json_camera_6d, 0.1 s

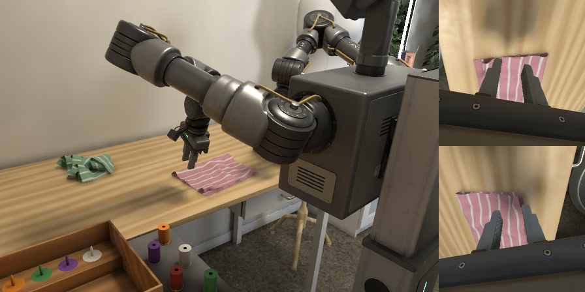R 161 -2 1301, -23 78 59, 70 55 -46, 30. L -97 48 1154, -22 78 59, -48 -61 62, 30. Base. Camera 1392, 4 -92 -39
{"right": {"position": [0.161, -0.002, 1.301], "rotation": [0.679, -0.307, 0.667, 0.698, 0.551, -0.458], "gripper": 0.030}, "left": {"position": [-0.097, 0.048, 1.154], "rotation": [-0.848, 0.152, -0.508, -0.483, -0.613, 0.625], "gripper": 0.030}, "base": [0.000, 0.000, 0.000]}

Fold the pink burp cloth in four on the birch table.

{"right": {"position": [0.170, -0.019, 1.295], "rotation": [0.665, -0.316, 0.677, 0.721, 0.511, -0.469], "gripper": 0.030}, "left": {"position": [-0.124, 0.030, 1.146], "rotation": [-0.862, 0.131, -0.490, -0.467, -0.585, 0.663], "gripper": 0.030}, "base": [0.000, 0.000, 0.000]}
